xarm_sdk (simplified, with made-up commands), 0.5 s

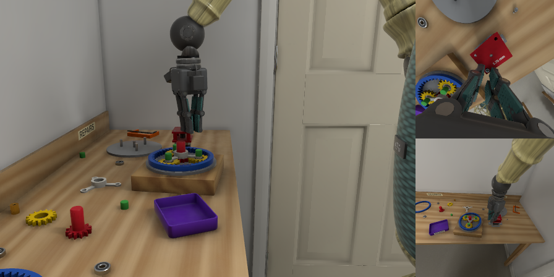R 636 -240 93, -4 3 -100, -71 -71 0, 14. Camera 392 642 295, 21 -94 -25, -98 -22 0
arm.set_servo_cartesian([635.8, -239.5, 93.4, 179.8, 2.8, -45.2])
arm.set_gripper_position(103)

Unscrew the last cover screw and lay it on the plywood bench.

arm.set_servo_cartesian([652.7, -237.0, 92.8, 179.9, 3.0, -113.9])
